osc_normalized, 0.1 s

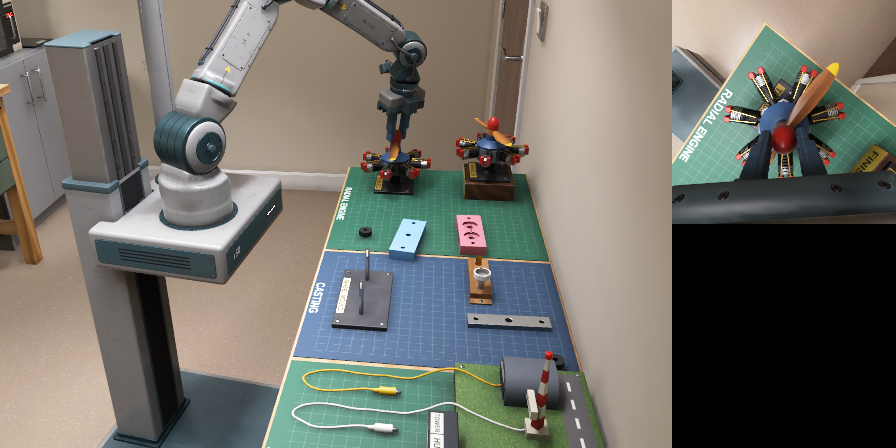R 403 426 943, -13 11 -99, 65 76 0, 27. Base. Camera 692 -1147 1530, -24 85 -47, 96 27 -1

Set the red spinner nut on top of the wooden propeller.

[-0.006, -0.001, -0.002, 0.000, 0.000, 0.000, 1.00, 0.000, 0.000, 0.000]
